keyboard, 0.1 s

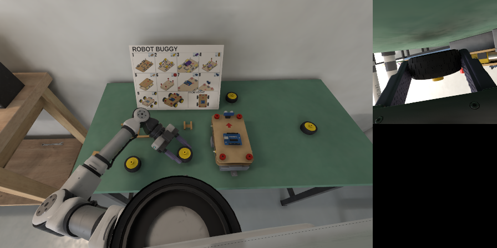R -11 595 280, 76 43 -48, 53 1 85, 63. Base. Head -7 54. Camera 634, 0 81 58, 100 0 0

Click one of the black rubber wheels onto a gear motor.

> d3 r7 i1 q1 j3 x10
